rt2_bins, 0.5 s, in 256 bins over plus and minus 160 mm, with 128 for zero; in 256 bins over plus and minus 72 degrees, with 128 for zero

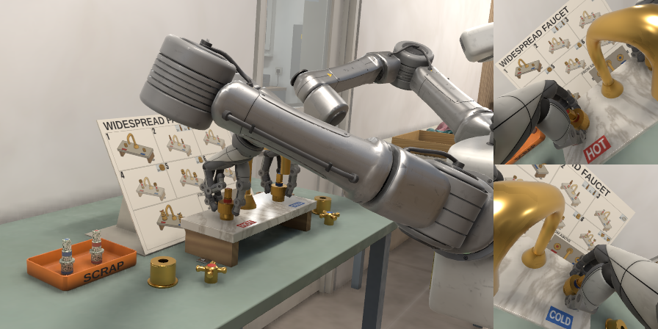R 558 -95 104, 0 -1 -100, 100 -8 0, 37, tips 14 22 134, 26 76 136, 6 76 135, -11 47 60. L 556 109 104, -1 -2 -100, -100 8 1, 37, tips 14 -24 134, 25 -79 136, 6 -77 135, -11 -47 60. Base. Camera -112 996 428, 56 -80 -21, -81 -58 5

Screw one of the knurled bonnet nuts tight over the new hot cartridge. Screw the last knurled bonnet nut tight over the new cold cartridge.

0 129 126 128 128 128 211 208 129 133 128 128 123 128 129 126 129 128 125 137 128 126 129 129 127 211 168 129 127 128 129 128 128 129 135 128 128 130 137 128 128 128
